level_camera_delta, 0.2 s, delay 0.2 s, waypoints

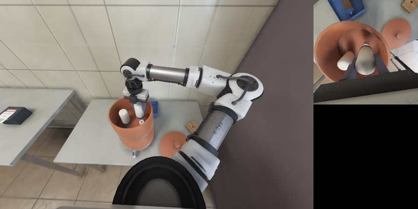R -96 429 364, 0 100 0, 96 1 -28, 47. Base. Head 2 48. Camera 782, 0 74 67, 100 0 0

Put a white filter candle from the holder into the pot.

R500554500500500500490 B500500500 E500497
